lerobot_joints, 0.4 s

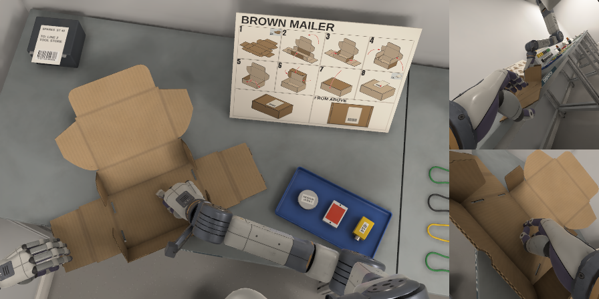R joints 12 11 -53 101 -4 -64 33, 435 43 7, 4 3 -100, 91 42 5, 0, tips 32 78 94, 29 110 122, 5 40 64, -10 38 59, -22 37 55. L joints 14 49 -35 48 146 -96 -127, 388 351 27, 8 -74 -67, -7 66 -75, 56, tips 15 -11 124, 21 -82 125, 4 -83 125, -12 -83 122, -27 -85 109. Torso joints 840. Camera 129 4 1245, 32 -9 -94, -29 -96 -1
{"right_j1.pos": 11.6, "right_j2.pos": 11.4, "right_j3.pos": -52.6, "right_j4.pos": 101.4, "right_j5.pos": -3.6, "right_j6.pos": -64.2, "right_j7.pos": 32.7, "right_grip.pos": 0, "right_thumb_x.pos": 32.3, "right_thumb_y.pos": 78.2, "right_thumb_z.pos": 94.5, "right_index_x.pos": 28.8, "right_index_y.pos": 109.8, "right_index_z.pos": 121.5, "right_middle_x.pos": 5.2, "right_middle_y.pos": 40.2, "right_middle_z.pos": 64.2, "right_ring_x.pos": -10.0, "right_ring_y.pos": 37.8, "right_ring_z.pos": 58.7, "right_little_x.pos": -22.0, "right_little_y.pos": 37.3, "right_little_z.pos": 54.7, "left_j1.pos": 14.3, "left_j2.pos": 49.2, "left_j3.pos": -34.5, "left_j4.pos": 47.8, "left_j5.pos": 146.2, "left_j6.pos": -96.0, "left_j7.pos": -126.5, "left_grip.pos": 59, "left_thumb_x.pos": 14.9, "left_thumb_y.pos": -11.2, "left_thumb_z.pos": 124.5, "left_index_x.pos": 20.6, "left_index_y.pos": -82.4, "left_index_z.pos": 125.4, "left_middle_x.pos": 4.2, "left_middle_y.pos": -82.8, "left_middle_z.pos": 125.3, "left_ring_x.pos": -12.1, "left_ring_y.pos": -83.3, "left_ring_z.pos": 121.8, "left_little_x.pos": -27.3, "left_little_y.pos": -85.1, "left_little_z.pos": 109.4, "t1.pos": 840.3}

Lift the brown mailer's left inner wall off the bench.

{"right_j1.pos": 12.4, "right_j2.pos": 10.7, "right_j3.pos": -52.8, "right_j4.pos": 99.1, "right_j5.pos": -2.1, "right_j6.pos": -66.1, "right_j7.pos": 31.8, "right_grip.pos": 0, "right_thumb_x.pos": 33.0, "right_thumb_y.pos": 78.7, "right_thumb_z.pos": 94.1, "right_index_x.pos": 27.0, "right_index_y.pos": 99.6, "right_index_z.pos": 124.2, "right_middle_x.pos": 5.2, "right_middle_y.pos": 40.2, "right_middle_z.pos": 64.1, "right_ring_x.pos": -10.0, "right_ring_y.pos": 37.8, "right_ring_z.pos": 58.6, "right_little_x.pos": -21.7, "right_little_y.pos": 37.4, "right_little_z.pos": 54.7, "left_j1.pos": 10.2, "left_j2.pos": 48.0, "left_j3.pos": -29.9, "left_j4.pos": 57.6, "left_j5.pos": 143.3, "left_j6.pos": -89.0, "left_j7.pos": -122.0, "left_grip.pos": 59, "left_thumb_x.pos": 15.0, "left_thumb_y.pos": -11.3, "left_thumb_z.pos": 124.5, "left_index_x.pos": 20.6, "left_index_y.pos": -82.6, "left_index_z.pos": 125.4, "left_middle_x.pos": 4.2, "left_middle_y.pos": -82.6, "left_middle_z.pos": 125.3, "left_ring_x.pos": -12.1, "left_ring_y.pos": -83.1, "left_ring_z.pos": 121.8, "left_little_x.pos": -27.2, "left_little_y.pos": -84.8, "left_little_z.pos": 109.4, "t1.pos": 840.8}
